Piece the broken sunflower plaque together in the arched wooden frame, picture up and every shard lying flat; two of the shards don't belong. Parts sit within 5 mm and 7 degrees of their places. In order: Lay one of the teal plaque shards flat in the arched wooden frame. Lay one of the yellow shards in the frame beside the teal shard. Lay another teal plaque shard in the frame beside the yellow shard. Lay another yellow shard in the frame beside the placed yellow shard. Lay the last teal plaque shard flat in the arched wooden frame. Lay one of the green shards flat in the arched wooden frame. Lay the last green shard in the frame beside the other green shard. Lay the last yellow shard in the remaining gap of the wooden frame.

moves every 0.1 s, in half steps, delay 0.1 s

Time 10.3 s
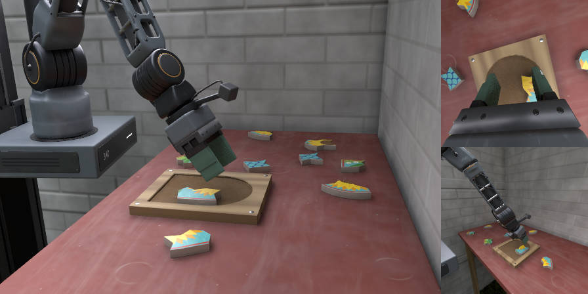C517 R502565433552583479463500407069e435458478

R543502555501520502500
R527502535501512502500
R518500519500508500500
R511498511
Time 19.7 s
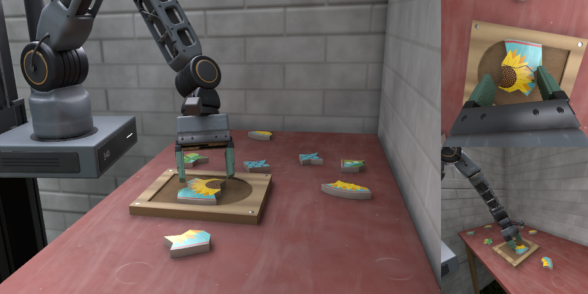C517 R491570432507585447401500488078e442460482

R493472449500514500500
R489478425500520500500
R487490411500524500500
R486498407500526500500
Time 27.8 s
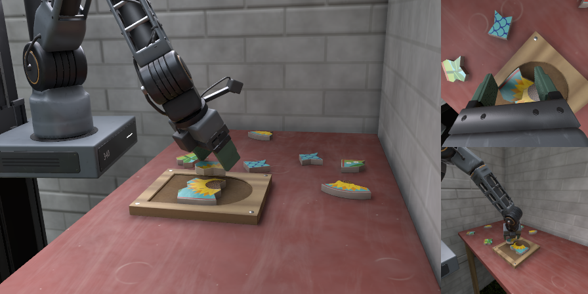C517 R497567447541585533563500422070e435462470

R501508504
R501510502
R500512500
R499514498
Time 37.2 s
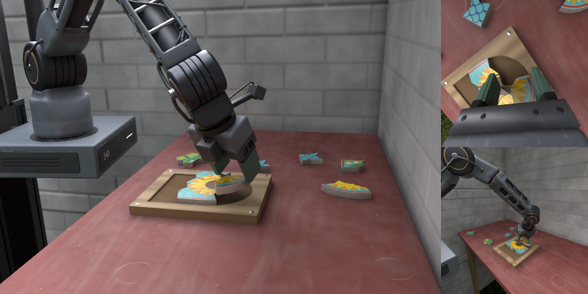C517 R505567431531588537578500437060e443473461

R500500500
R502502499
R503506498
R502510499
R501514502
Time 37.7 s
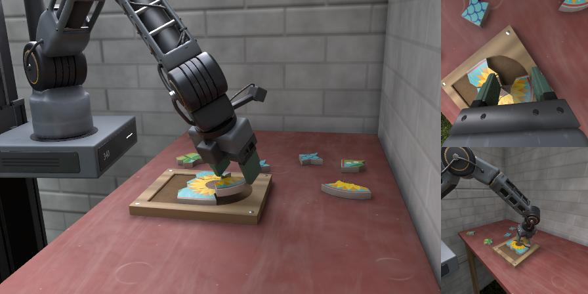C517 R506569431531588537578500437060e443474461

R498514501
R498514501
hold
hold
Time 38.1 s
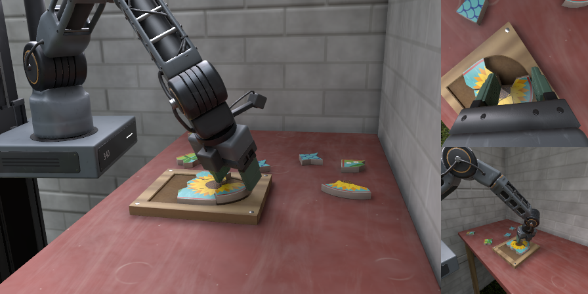C517 R506571431531588537578500437060e444475460

hold
R500500500500500500510
R500500500500500500507
hold
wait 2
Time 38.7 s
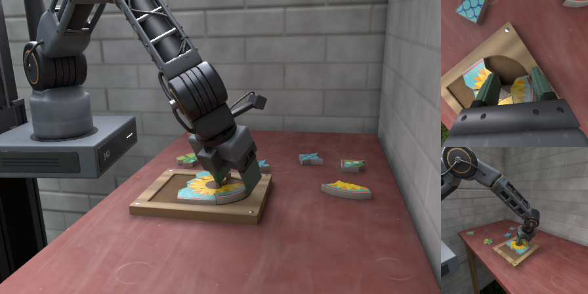C517 R506571431531588537578500437067e444475460

hold
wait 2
R500494500
R498486501499500498500
R499478506498504497500
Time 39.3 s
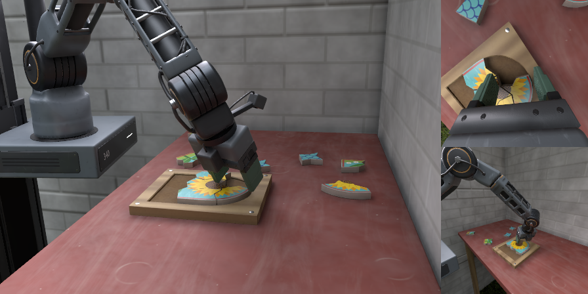C517 R506570431531588537578499437067e443474461

R498474514499510498492
R497478525502518499500
R495484536504526499500
R493490543507532499500
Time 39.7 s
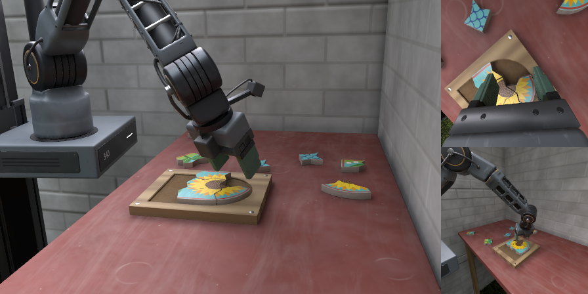C517 R505566435536587534571498429059e440468466

R494496548508536501500
R494500548508534501500
R493502549507534502500
R491500550508536504500
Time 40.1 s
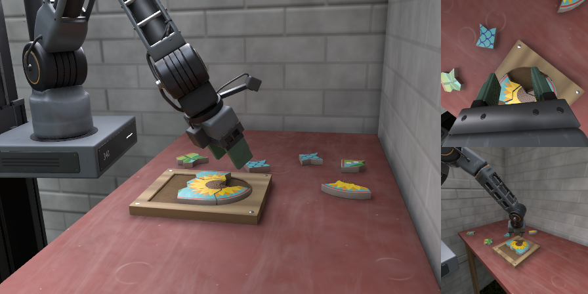C517 R503565445543586528550503413059e437462473

R491500553506536505500
R492502555506534505500
R490502556505534504500
R489502557504536505500
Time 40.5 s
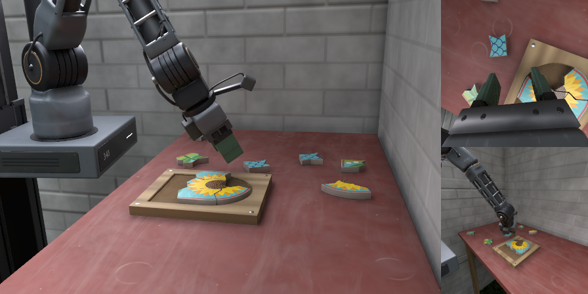C517 R501565457547586520524509403059e434457481

R488502560504536505500
R489502564504536505500
R489502567502534506500
R485502572502534506500
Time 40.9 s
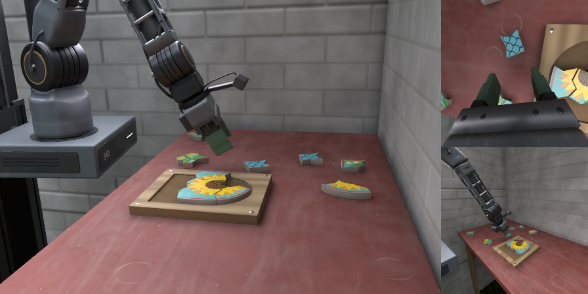C517 R499566471548588508496511401059e431453490

R485502578501534504500
R484502584498536504500
R480502589498536504500
R480502594498534504500
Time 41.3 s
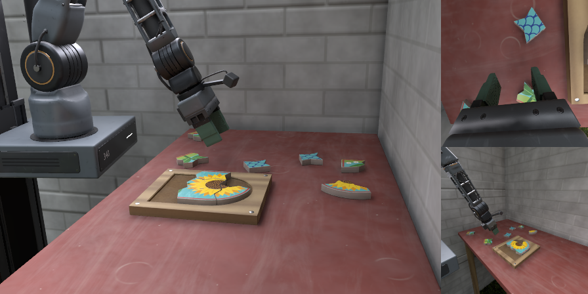C517 R495566488545589495469510406059e427450501

R479502597497532502500
R479504597496532501500
R478504596493532501500
R480506594493532501500
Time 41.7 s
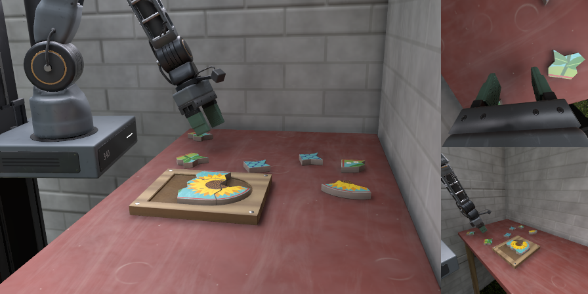C517 R490566509540589480445506417059e426450511

R482510590493530501500
R484516574493526501500
R488518553496520501500
R493514531498512501500
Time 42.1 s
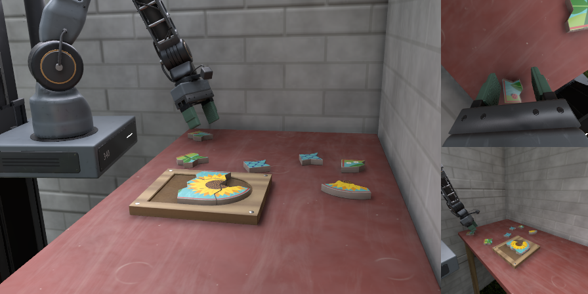C517 R486569527535588466428501430059e431453522

R498510514498506501500
R501506504
hold
hold
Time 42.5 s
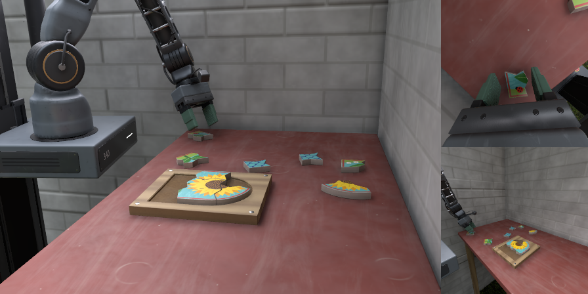C517 R485571530533587464425500434059e432455524

hold
R500506500
R500514497
R502518499
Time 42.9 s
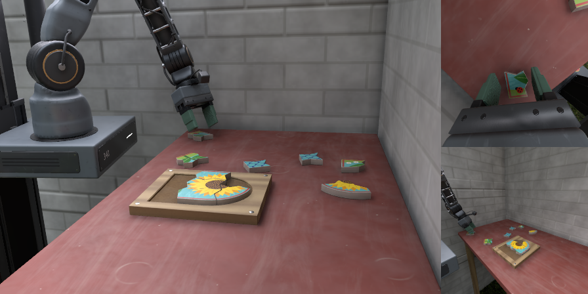C517 R485572530533587464425500433059e433455525

R500520500
R500518500
R500512500500500500460
R499506498500500500460
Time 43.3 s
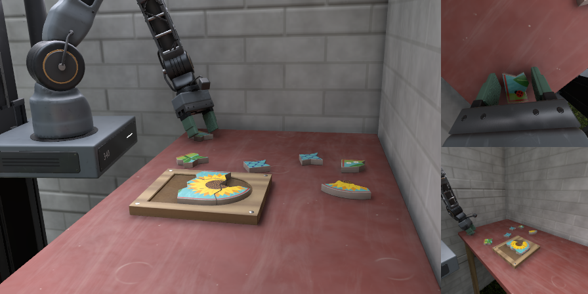C517 R485576530532587464425500433059e436457526

R499502498500500500460
hold
hold
R500498500500500500460
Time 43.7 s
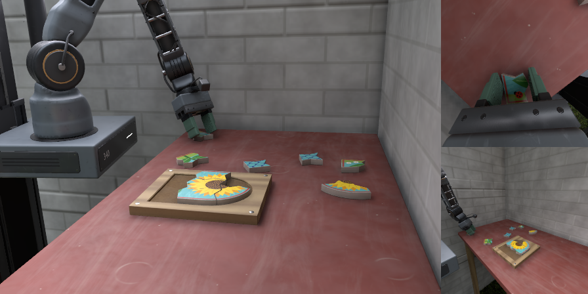C517 R485576530532587464425500433047e436457527

R500498500500500500490
R500500500500500500490
R500500500500500500490
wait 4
R500490500502500499500
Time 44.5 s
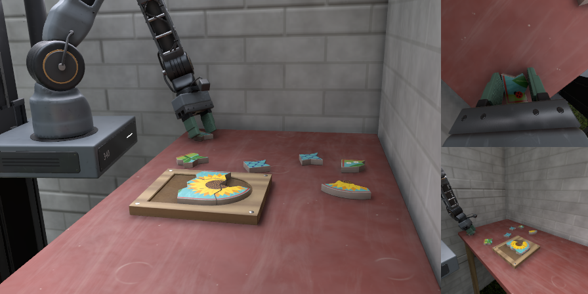C517 R485576530532587464425500433046e436457526

R499480498502500496500
R497470487504498495500
R499462473506494495500
R499462447506488498500
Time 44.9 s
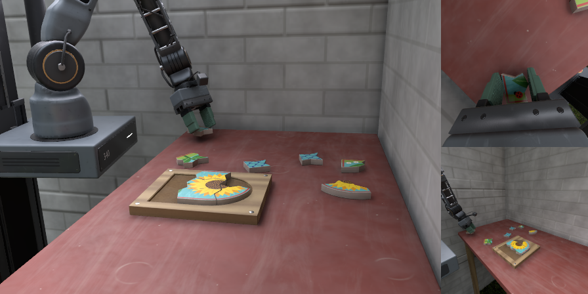C517 R485570527536587467427505432046e430453521

R501468423504484502500
R501480410504482505500
R500490406502482506500
R498496403499484506500
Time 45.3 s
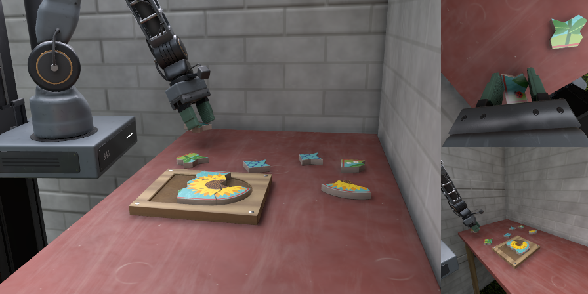C517 R485565508537590475437505423046e423449510

R499500402498484504500
R499500402500484503500
R499500402498484501500
R498498403497484500500
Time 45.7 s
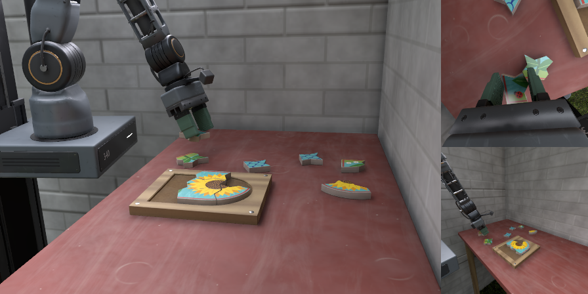C517 R485565487538590480447504415046e422448502

R499498404497482500500
R499498402496480498500
R499498402495480496500
R497500406495478496500
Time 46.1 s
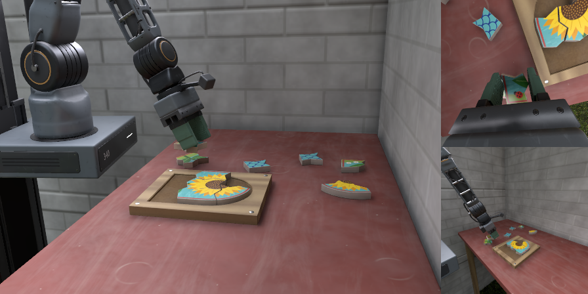C517 R485565465542589484460503408046e423449494

R498504410494478495500
R498506426495480496500
R500508444496484498500
R500508467497490500500
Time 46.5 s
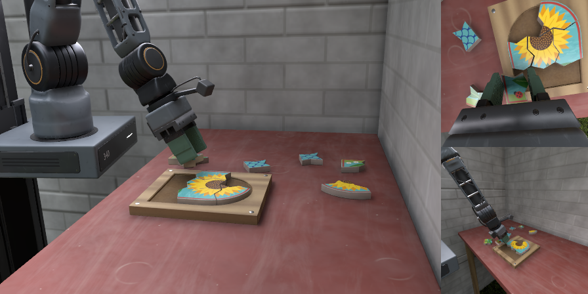C517 R484567449547588488475501403046e425452484

R499506483
R501502494500498500500
hold
R500500500
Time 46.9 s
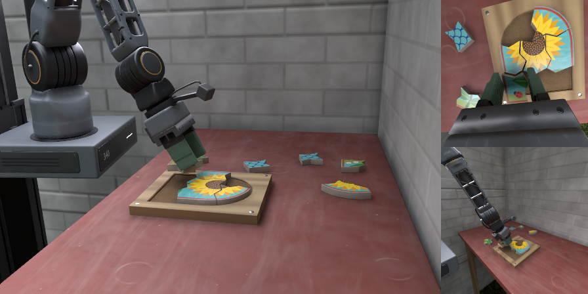C517 R485567447547588489477500403046e426453483

hold
hold
R498504501
R496510501
R496514501
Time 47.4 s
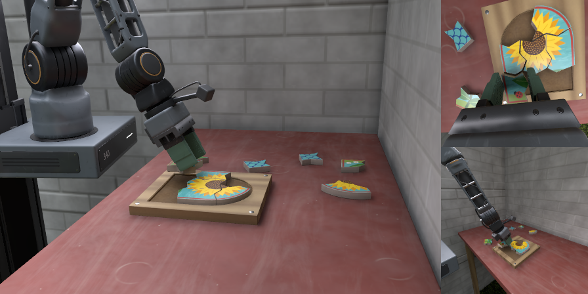C517 R484568447547588489477500403046e427453482

R498514501
R500512500
R502512499
R502512499
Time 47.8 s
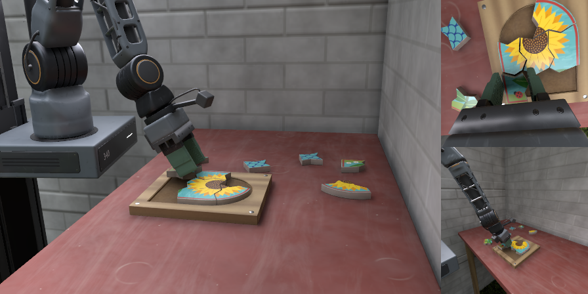C517 R484571447547588489477500403046e429454480

R503510500
R501506502
R500504500
hold
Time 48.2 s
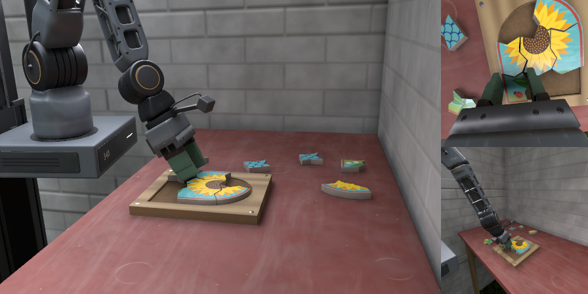C517 R484573447547588489477500403046e430455479

hold
hold
R500500500500500500510
R500500500500500500506
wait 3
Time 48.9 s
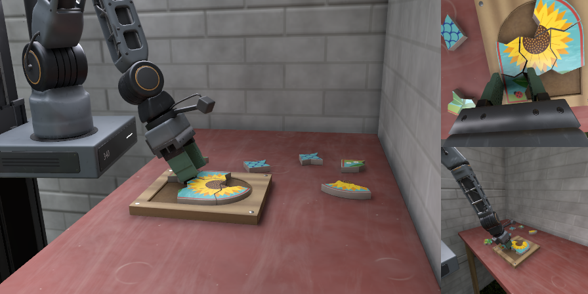C517 R484573447547588489477500403056e430455479

hold
hold
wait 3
R500492500499500498500
R500482500498500497500
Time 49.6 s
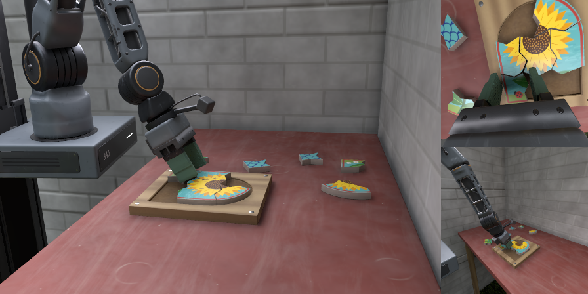C517 R484573447547587489477500403052e429455480

R498474504498504497500
R499468508498510497535
R500470513499518498500
R501476517503526500500
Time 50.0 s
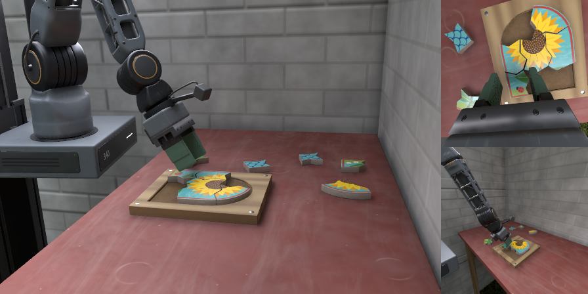C517 R484566448548586484470499405052e425452485

R499488521505530504500
R498498524506532505500
R500502526508534504500
R498504524508534504500
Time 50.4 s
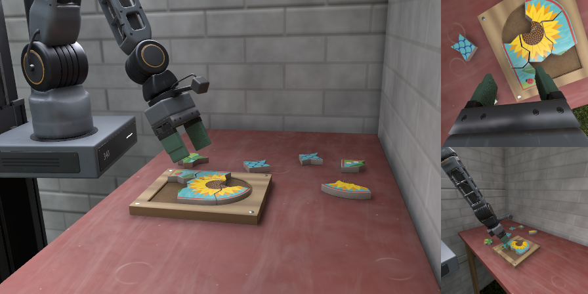C517 R484565453541588477447502415081e424450490

R498504524506534505500
R497504525504534505500
R498502527502534503500
R498502527501534502500
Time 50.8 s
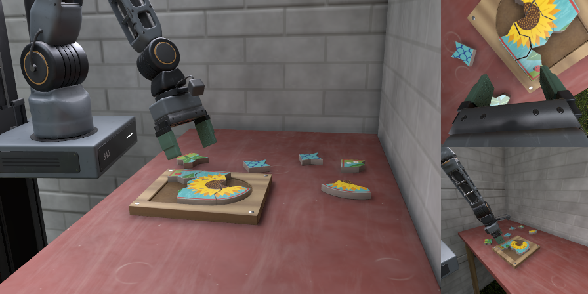C517 R483566459531590470427503432087e425450493

R497502525501536502500
R495504526501536502500
R497504528500534500500
R497502528498534501500
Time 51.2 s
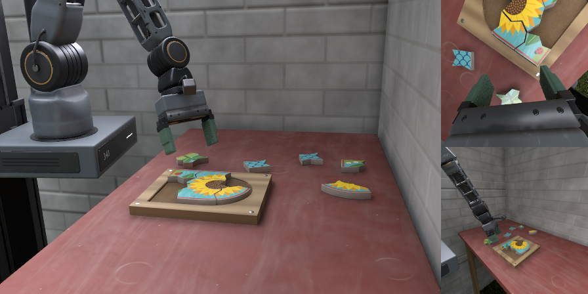C517 R482566465521591463411502454087e427450497

R497502528497536500500
R495502529497536500500
R496502531494534499500
R496502531493532498500
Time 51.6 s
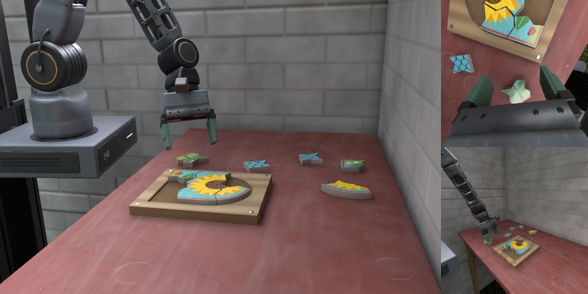C517 R481566471510589456402501480087e430451500

R496504531492532499500
R497508528492532499500
R497514522493526501500
R498516517494518502500
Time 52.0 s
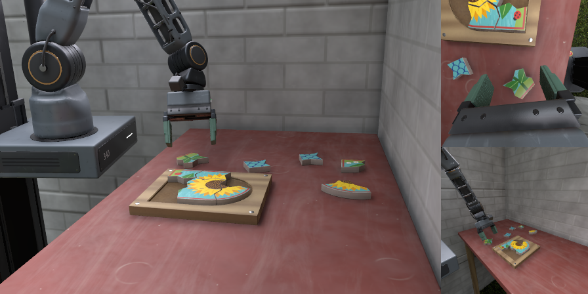C517 R481568477500586449400502502087e435453504

R499514511495510504500
R499510506497506502500
R498506501
hold
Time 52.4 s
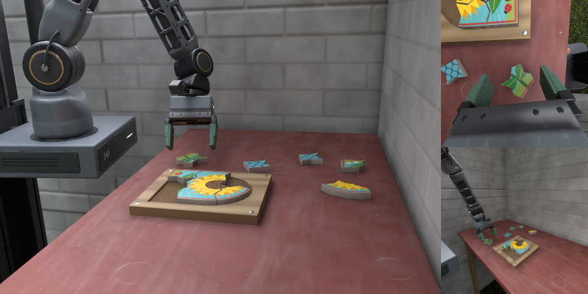C517 R480570479496585447400500508087e439455505

hold
R501506502
R503514500501500502500
R502518499
R500518500
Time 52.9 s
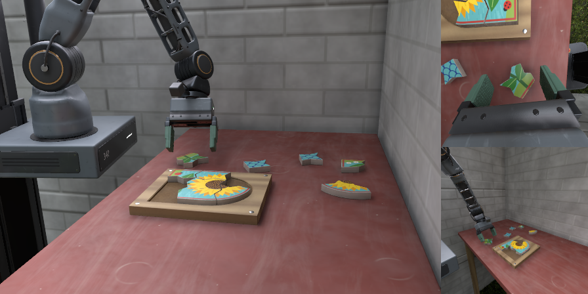C517 R481572479495585447400499508087e442457505

R500516500
R500512500500500500460
R500504500500500500460
R497500500500500500460
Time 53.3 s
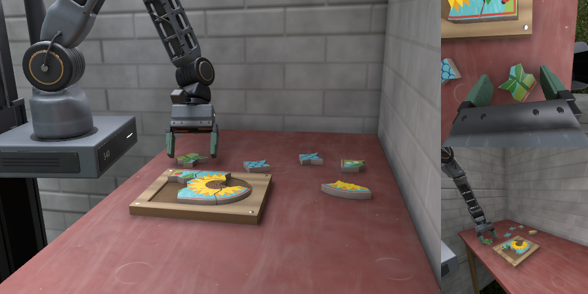C517 R480575479495585447400499508087e444458505

R498500501500500500460
R500500500500500500460
R500500500500500500490
R500500500500500500490
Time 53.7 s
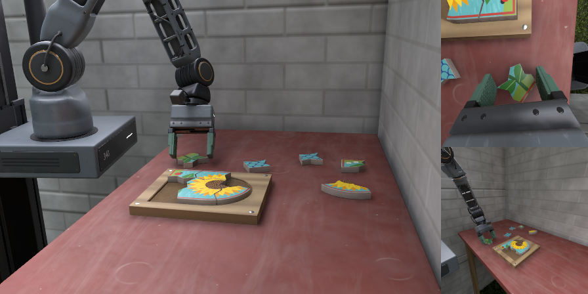C517 R480575479495585447400499508074e444458505

R500500500500500500490
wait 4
R500492500
R500482497500498500500
R499470486500494500500
R498462471500490500500
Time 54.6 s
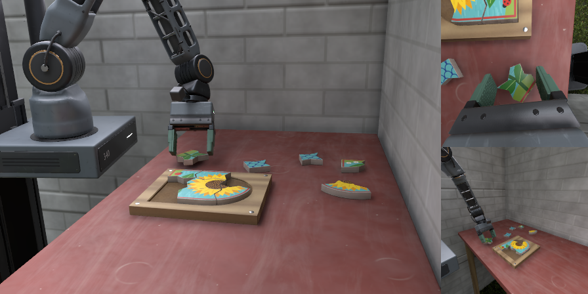C517 R480572478496585447400499506074e440456504

R496462442500480500500
R495466415500470500500
R494478398499466498500
R496490394497464500500
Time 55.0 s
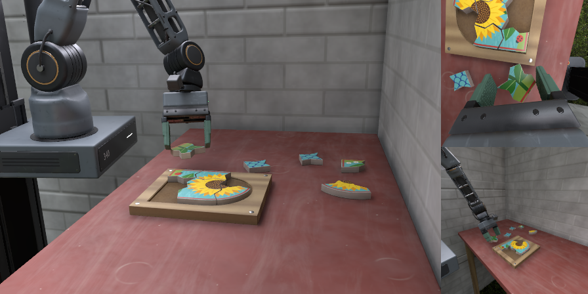C517 R479565461507585448401500486074e431452497

R496498394498462501500
R494502401500464500500
R494506418499470498500
R498508438499478498500
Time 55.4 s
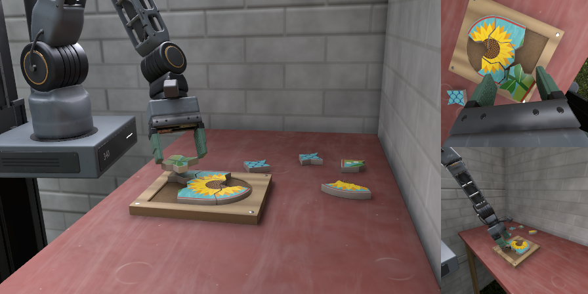C517 R478565440521585451408500461074e428452488

R499508463500486500500
R498506481
R499502493500498500500
hold
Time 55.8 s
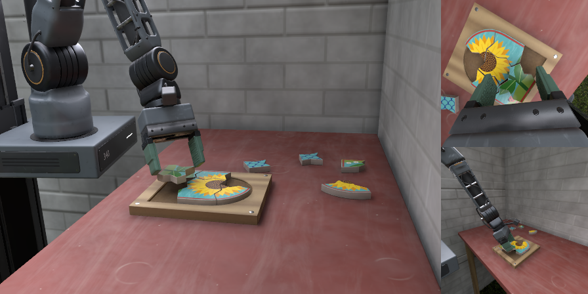C517 R478567435524585453411500455074e429453485

hold
R500504500
R499510498502500499500
R499512498
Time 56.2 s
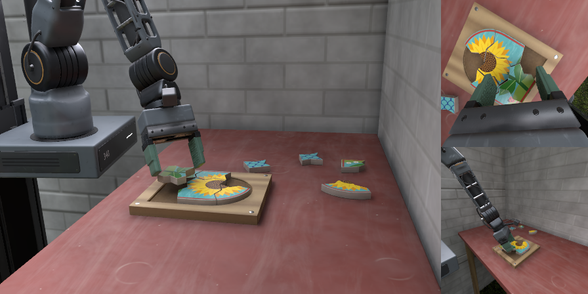C517 R478568435524585454411500454074e429454484

R500512500
R501512502
R503512500
R501508502
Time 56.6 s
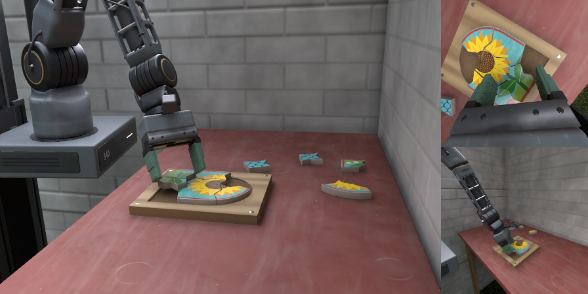C517 R478571435524585454411501454074e432455482

R500504500
R500502500
hold
hold
hold
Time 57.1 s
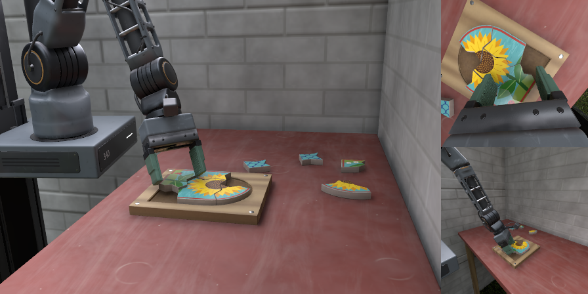C517 R479571435524585454411501454074e432455482

R500500500500498500510
R500500500500498500507
R498500501500500500500
hold
hold
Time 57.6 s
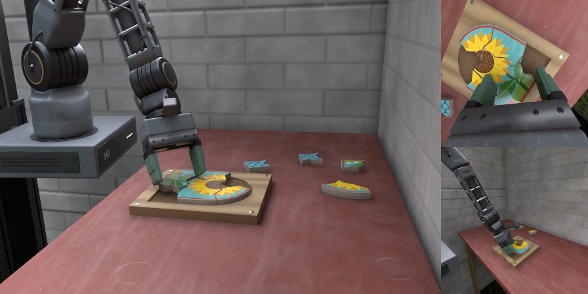C517 R478571435525585454411501454079e432455482

hold
hold
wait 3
R500494500
R503486500
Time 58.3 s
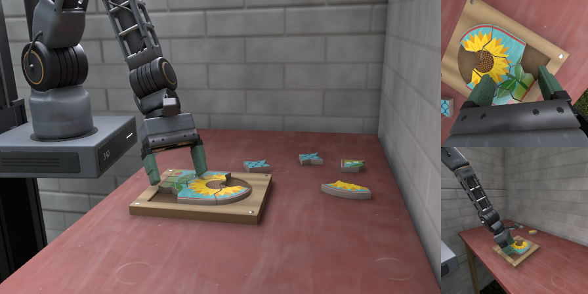C517 R478571435525585454411501454081e432455482

R514478502
R530474502500500500503
R559478507500498500500
R587482511499498498500
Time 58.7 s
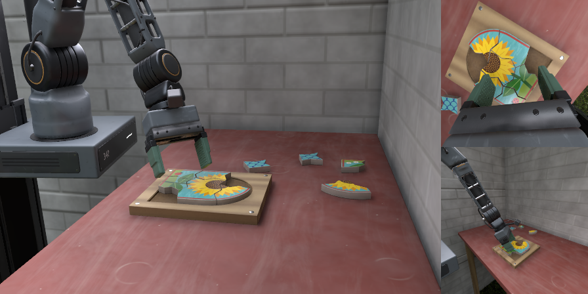C517 R483566435525585454411501454081e432454485

R604492516497498500500
R609498519497498500500
R611502522499498498500
R608502525499498498500
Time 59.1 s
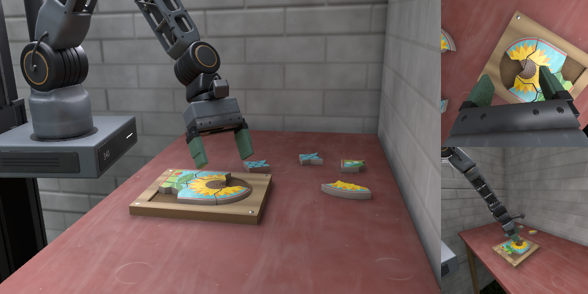C517 R506565439526584453412500452084e444461486

R607502526499496498500
R609502529
R609502532498498497500
R605500534496498498500
